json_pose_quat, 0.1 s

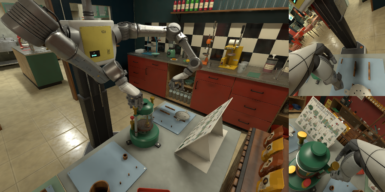R 525 -74 285, -1 3 -100, 97 23 0, 20, tips 14 25 134, 16 77 136, 7 47 80, -11 43 71. L 537 347 239, 2 -1 -100, 77 64 1, 21, tips 15 -25 122, 17 -77 124, 7 -47 80, -11 -43 71. Base. Camera 980 -506 700, -59 65 -48, 74 67 0
{"right": {"position": [0.525, -0.074, 0.285], "rotation": [0.012, -0.620, -0.784, -0.007], "gripper": 0.020, "thumb": [0.014, 0.025, 0.134], "index": [0.016, 0.077, 0.136], "middle": [0.007, 0.047, 0.080], "ring": [-0.011, 0.043, 0.071]}, "left": {"position": [0.537, 0.347, 0.239], "rotation": [0.009, 0.424, 0.905, -0.001], "gripper": 0.021, "thumb": [0.015, -0.025, 0.122], "index": [0.017, -0.077, 0.124], "middle": [0.007, -0.047, 0.080], "ring": [-0.011, -0.043, 0.071]}, "base": [0.000, 0.000, 0.000]}

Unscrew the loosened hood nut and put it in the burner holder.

{"right": {"position": [0.524, -0.073, 0.285], "rotation": [0.001, -0.778, -0.628, -0.005], "middle": [0.007, 0.047, 0.079]}, "left": {"position": [0.528, 0.334, 0.263], "rotation": [0.003, 0.582, 0.813, -0.002], "thumb": [0.016, -0.025, 0.122], "middle": [0.007, -0.047, 0.079]}}
